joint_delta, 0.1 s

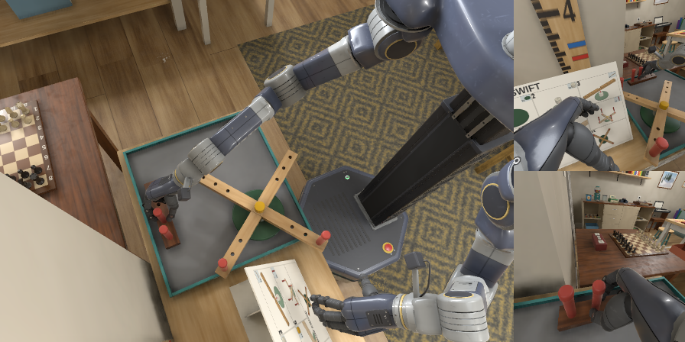R joints 19 49 -52 58 16 -49 72, 728 -131 57, 26 42 -87, 85 -53 0, 20, tips 15 29 124, 23 64 125, 6 65 125, -10 40 66, -21 39 59. L joints 73 30 -49 126 57 -98 22, 419 221 209, 0 -47 -88, -100 0 0, 96, tips 15 12 123, 21 -106 124, 4 -106 125, -13 -107 122, -28 -104 102. Torso joints 593. Base. Camera 634 192 985, -19 -34 -92, -91 40 4

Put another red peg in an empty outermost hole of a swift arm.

R498499500498497503503492t500504500i500495500m500495500r500500499l500500500 B500500500
